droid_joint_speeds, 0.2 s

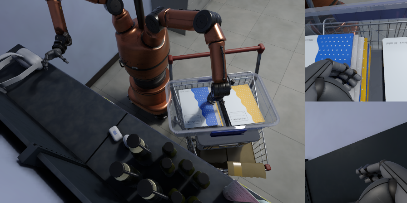R joints 25 36 20 116 126 58 -115, 566 -80 1158, 34 93 -15, 87 -25 42, 81, tips 13 -10 103, 18 89 104, 3 90 105, -11 90 102. L joints 85 45 34 75 -49 67 -128, 180 671 892, -20 54 -82, 17 84 52, 40, tips 12 -12 104, 18 -66 105, 3 -65 105, -10 -65 102. Torso joints 160. Camera 736 710 1757, -36 -36 -86, -57 81 -10

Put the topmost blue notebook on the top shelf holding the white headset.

[0.00, 0.00, 0.00, 0.00, 0.00, 0.00, 0.00, 0.00, 0.000, 0.000, 0.000, 0.000, 0.000, 0.000, 0.000, 0.000, 0.000, 0.000, 0.000, 0.000, -0.05, -0.05, 0.00, 0.12, 0.00, -0.03, 0.11, 0.50, 0.000, 0.000, 0.000, 0.000, 0.000, 0.000, 0.000, 0.000, 0.000, 0.000, 0.000, 0.000, 0.000]
